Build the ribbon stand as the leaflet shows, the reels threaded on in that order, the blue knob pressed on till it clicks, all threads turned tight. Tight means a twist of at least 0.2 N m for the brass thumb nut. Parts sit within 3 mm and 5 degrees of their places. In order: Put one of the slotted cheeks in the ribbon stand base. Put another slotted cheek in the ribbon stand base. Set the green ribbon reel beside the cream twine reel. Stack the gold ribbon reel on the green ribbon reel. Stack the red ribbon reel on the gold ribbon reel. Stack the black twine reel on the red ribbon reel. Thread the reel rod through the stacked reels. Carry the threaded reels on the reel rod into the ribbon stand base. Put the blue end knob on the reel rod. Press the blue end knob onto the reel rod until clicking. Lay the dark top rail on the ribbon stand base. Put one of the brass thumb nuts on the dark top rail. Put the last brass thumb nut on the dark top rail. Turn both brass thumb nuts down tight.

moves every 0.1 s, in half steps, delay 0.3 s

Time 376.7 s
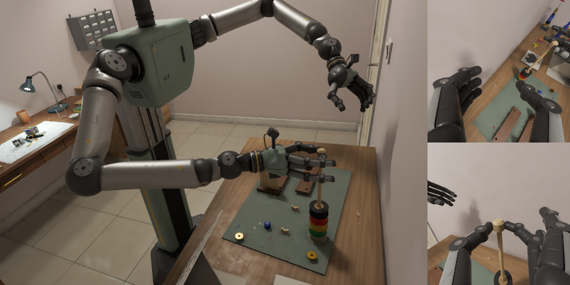C531 R548612401600499501501499400016t500482644i523578645m500516646r477577645e402598386 L594607454510556418402492483062t500541645i523461647m500461647r477461647e548539575

R498510501
R498522501
R498530504
R498532504
R498530501
R498530501
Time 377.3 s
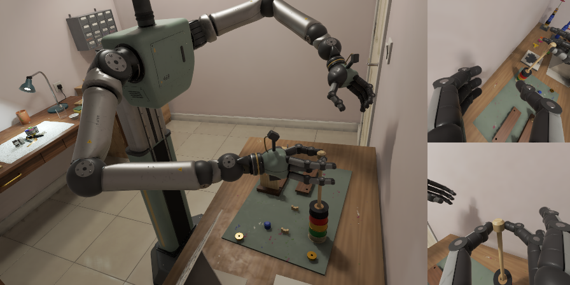C531 R548615400600499501501499400016t500482644i523578645m500516646r477577645e402599386 L594607454510556418402492483062t500541645i523461647m500461647r477461647e548539575

R499528503
R498522501
R498512501
hold
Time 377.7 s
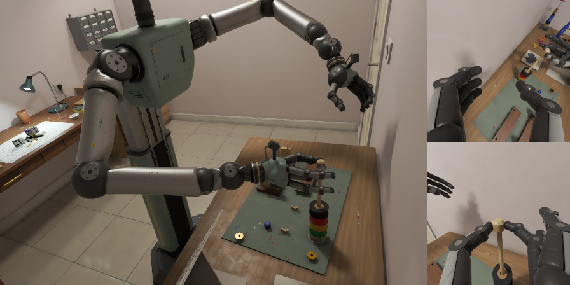C531 R549622401600499501501499400016t500482644i523578645m500516646r477577645e403603388 L594607454510556418402492483062t500541645i523461647m500461647r477461647e548539575

hold
hold
R497514502e509502499
R498530501
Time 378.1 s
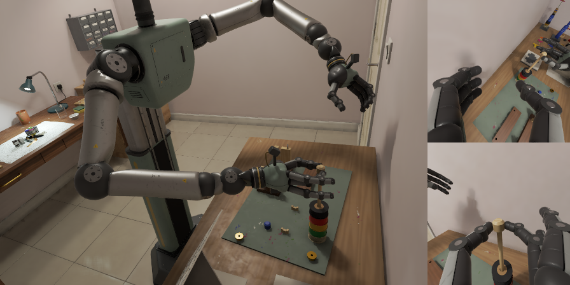C531 R549625401600499501501499400016t500482644i523578645m500516646r477577645e404604389 L594607454510556418402492483062t500541645i523461647m500461647r477461647e548539575

R498536501
R498538501
R498538501
R498538504
R497536502
